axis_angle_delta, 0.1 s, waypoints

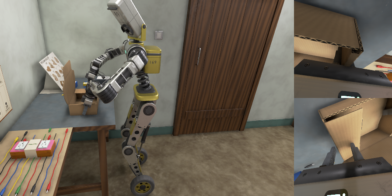R 401 -101 92, 39 30 -87, -1 94 33, 46. L 397 149 20, 37 0 -93, -1 100 0, 9. Base. Camera 193 1317 657, -17 -89 -41, -99 16 5

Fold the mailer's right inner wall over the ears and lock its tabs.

right position: 0.1 0.6 -1.5; rotation: -1.00 0.07 0.00 6.7; gripper: 4.6
left position: 0.2 0.2 -1.2; rotation: 0.30 -0.95 -0.01 1.5; gripper: 0.9
base: 0.0 0.0 0.0
